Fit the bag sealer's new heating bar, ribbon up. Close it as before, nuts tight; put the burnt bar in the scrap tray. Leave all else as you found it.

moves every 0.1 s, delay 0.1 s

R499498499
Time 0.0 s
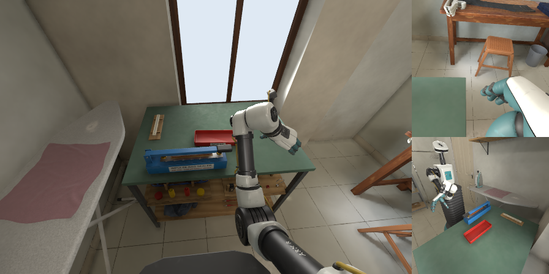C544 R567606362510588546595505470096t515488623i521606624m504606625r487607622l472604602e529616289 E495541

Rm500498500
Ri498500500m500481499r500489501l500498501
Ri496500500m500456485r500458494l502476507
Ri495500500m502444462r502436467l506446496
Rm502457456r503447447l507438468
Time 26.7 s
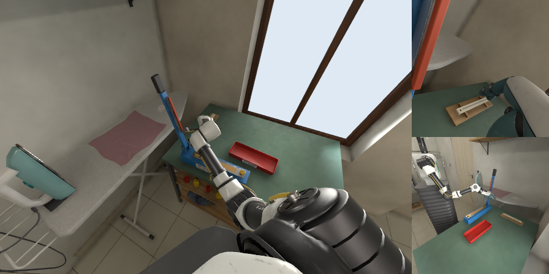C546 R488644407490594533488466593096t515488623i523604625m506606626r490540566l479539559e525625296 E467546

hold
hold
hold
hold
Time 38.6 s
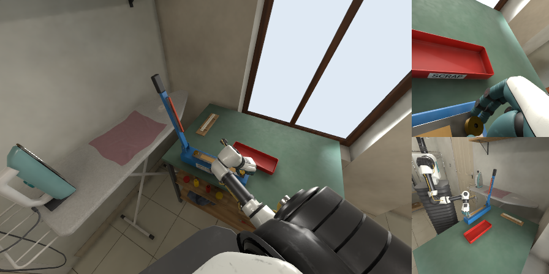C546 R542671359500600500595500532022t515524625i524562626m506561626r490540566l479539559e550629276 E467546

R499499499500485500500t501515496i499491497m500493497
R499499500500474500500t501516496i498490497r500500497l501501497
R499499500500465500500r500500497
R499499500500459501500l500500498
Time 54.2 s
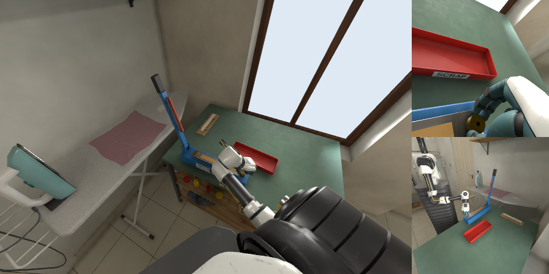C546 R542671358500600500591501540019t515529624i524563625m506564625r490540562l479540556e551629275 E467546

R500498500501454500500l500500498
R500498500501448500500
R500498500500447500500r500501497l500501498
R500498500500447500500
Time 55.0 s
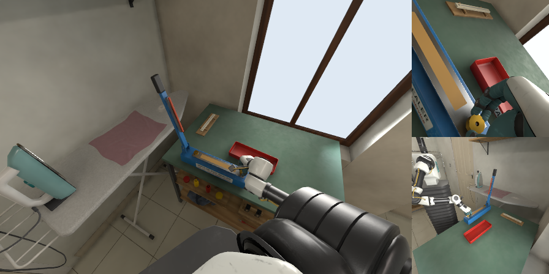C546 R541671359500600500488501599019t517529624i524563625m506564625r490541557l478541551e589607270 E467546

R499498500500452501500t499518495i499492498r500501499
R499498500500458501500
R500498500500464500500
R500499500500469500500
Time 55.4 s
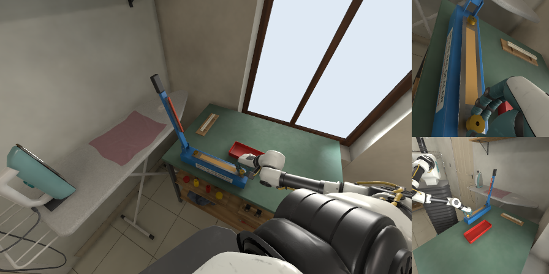C546 R541671358500600500434500576019t517530624i524563625m506564625r490542556l478542551e600587283 E467546

R500499500500472500500
R500499501500474500500t498517494r499501500
R500499500500474500500
R500499500500473499500
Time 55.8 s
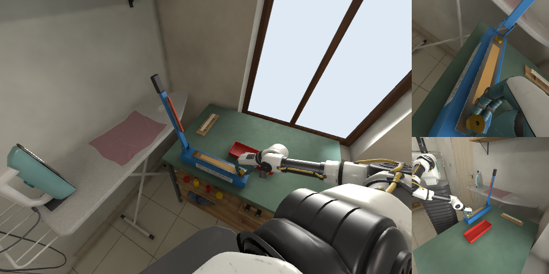C546 R541671359500600500412500547019t517530624i524563625m506564625r490543556l478542551e601578293 E467546

R499499500500468499500
R499499500499463500500
R499498500499457501500t497516495i498491497
R499498500499453500500
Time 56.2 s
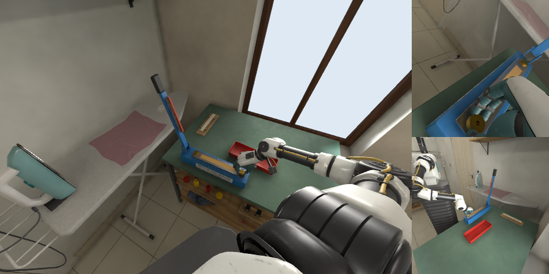C546 R542671359500600500400500506019t517530624i524564625m506565625r489543556l478542551e597583296 E467546

R499499500500450500500
R498499500500449500500
R498498500499451500500
R498498500499457499500
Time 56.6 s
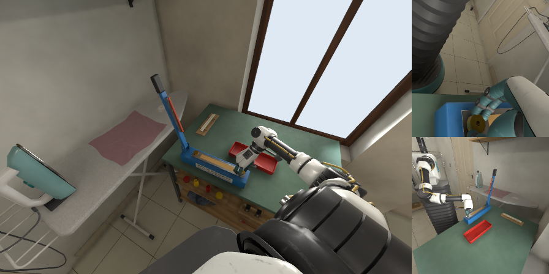C546 R541671358499600501417500445019t515530624i524563625m506565625r489543556l478542551e583600301 E467546

R498498500499469499500
hold
R499498499500494499500
hold
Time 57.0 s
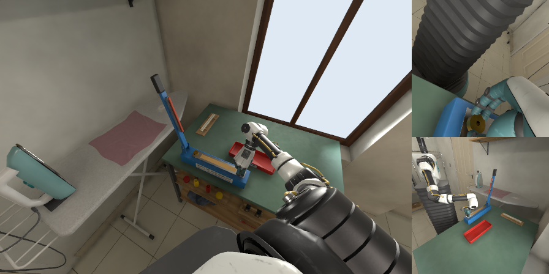C546 R542671358500600500440500420019t515530624i524563625m506565625r489543556l478542551e571607305 E467546

hold
R498498500500502500500t499512497i499494499m500494498
R498498500500506500500t500503499i500498499m500498499
R499498500500513500500t500499500i500501500m500501500
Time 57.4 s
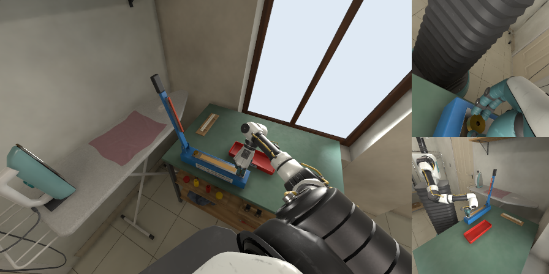C546 R541671358500600500440500420019t515530624i524564625m506565625r489543556l478542551e570608305 E467546

R499498500500522500500t500497500i500503500m500503500
R499499500500535500500t500496500i500505500m500504500
R499499499500546500500
R500499499500551500500
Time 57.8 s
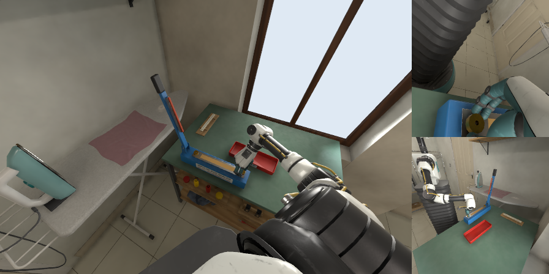C546 R541671359501600500417500445027t515526624i524568625m507569625r489543556l478542551e578604302 E467546

R500498498501551500500r500500503l500499501
R500498499501548500500t500499500r500500504l501498505
R499498499501544500500r500499504l501499504
R499499500500539501500r501498506l501499506
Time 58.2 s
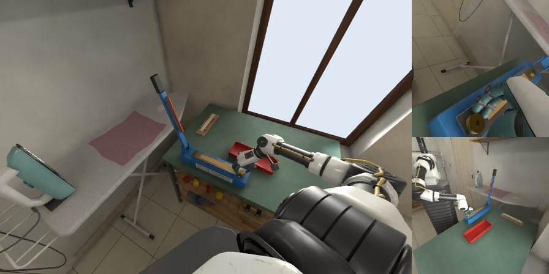C546 R541671359501600500400501506029t515525624i524569625m507570625r489543559l478540553e594587297 E467546

R499499499500533501500i499501500r501497504
R499499499500529500500r500498503l500499504
R498499499501527500500r500500502l500500502
R498499499501527500500r500500502
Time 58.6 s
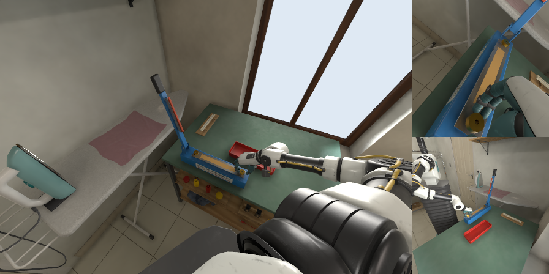C546 R542671359501600499412501547030t515524624i523570625m507570625r490540564l478539558e600577295 E467546

R498498499500528500500
R498497500500529500500
R499498500501532500500
R499499500501539500500
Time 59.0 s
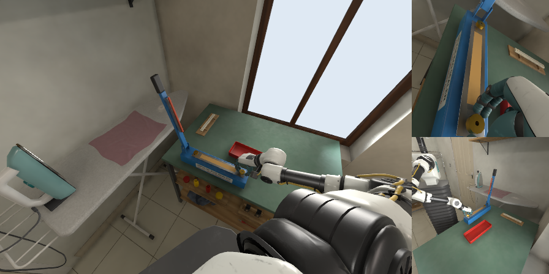C546 R541671358500600499435501576030t515524624i523570625m507570625r490540566l478539559e601584286 E467546

R499499500501547500500
R499499501500554500500
R498498501500557500500
R498499501500559499500
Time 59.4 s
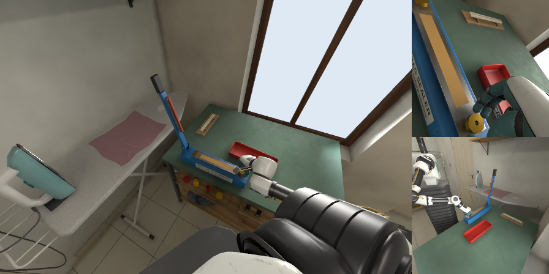C546 R541671359499600500491500600030t515524624i523570625m507570625r490540566l478539559e593601273 E467546

R498499500500559499500
R498500500500560499500
R498499500500559499500
R498499500499555499500
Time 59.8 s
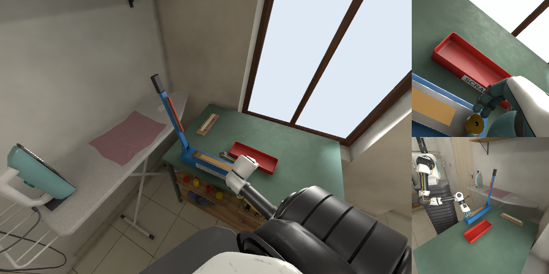C546 R542671359499600501563500577030t515524624i523570625m507570625r490540566l478539559e568623267 E467546

R499499501499547499500
R499499501499531499500
R500499500499515499500
hold
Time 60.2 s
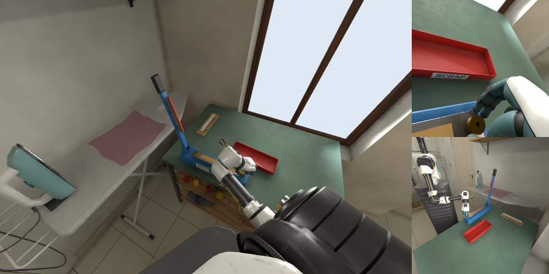C546 R542671358500600500594500534030t515524624i523570625m507570625r490540566l478539559e550629275 E467546

R500498499500500500500
R499498500
Rt500505500i500496500m500495500
hold
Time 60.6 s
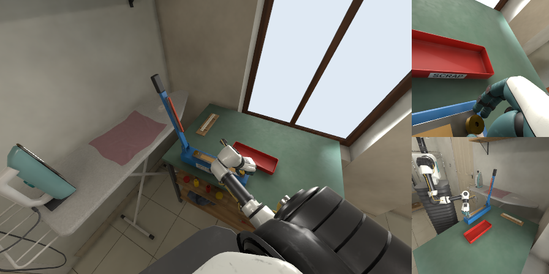C546 R542671359500600500595500532030t515524624i523570625m507570625r490540566l478539559e549629276 E467546

R499499500i500496500m500495500
Rt500499500i500495500m500495500
Rm500495500
Ri500495500m499500500
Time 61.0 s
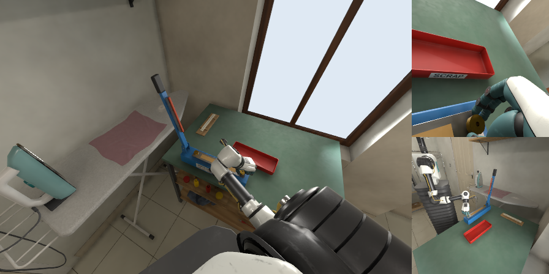C546 R542671359500600500595500532023t515526625i523564625m507564626r490540566l478539559e549629276 E467546

Rt501503499i500500499m500499499
Rt501511498i500498499m500496498r500500499
Rt501515496i499496498m500493497r500500497l501500497
Rt501513497i499495499
R500499500500497500500i499494499r500500497
